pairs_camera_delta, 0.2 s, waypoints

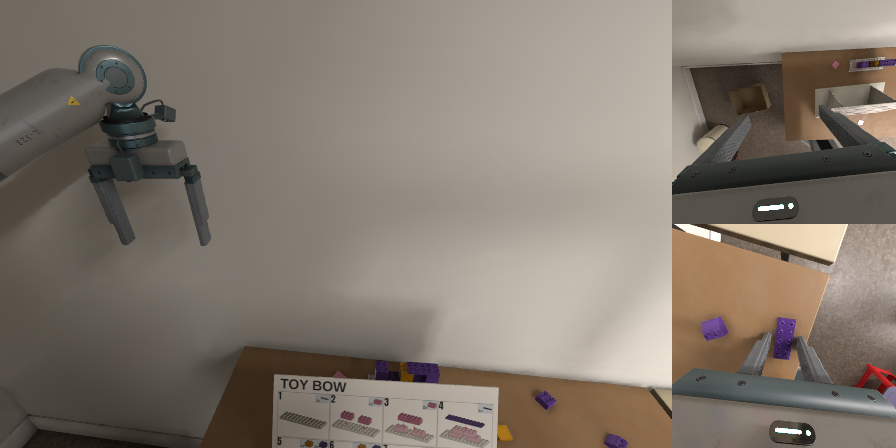R 668 695 386, 0 87 50, -2 50 -87, 48. L -303 22 544, 0 87 50, 100 1 -2, 128. Base. Camera 1570, 0 -87 -50

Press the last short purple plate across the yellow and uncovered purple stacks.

R: position x=+0 y=+0 z=+0 rotation rx=+0.1 ry=+0.0 rz=-0.1 | L: position x=+0 y=+0 z=+0 rotation rx=+0.0 ry=+0.0 rz=-0.1 | base forward=+0 left=+0 turn_left=+0.0
